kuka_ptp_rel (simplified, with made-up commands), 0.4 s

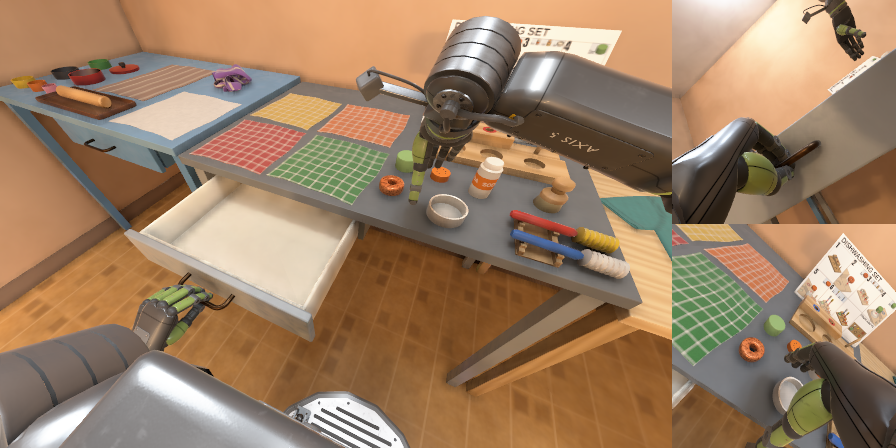R joints 103 13 -79 96 -113 97 -101, 490 28 959, 0 0 -100, 100 0 0, 96, tips 15 -12 123, 21 106 124, 4 106 125, -13 107 122, -28 104 102. L joints -49 -12 52 124 139 -55 -107, 213 367 755, 90 -5 -44, -43 2 -90, 0, tips 15 -43 124, 21 -50 124, 5 -47 122, -13 -48 121, -29 -57 110. Torso joints 256. Base. Head 22 47. Camera 95 32 1225, 64 25 -73, 37 -93 0

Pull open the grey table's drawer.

L: PTP_REL {A1 -1.40, A2 -0.53, A3 0.51, A4 -0.40, A5 1.67, A6 -1.44, A7 -1.05}
L: GRIP(0.1)
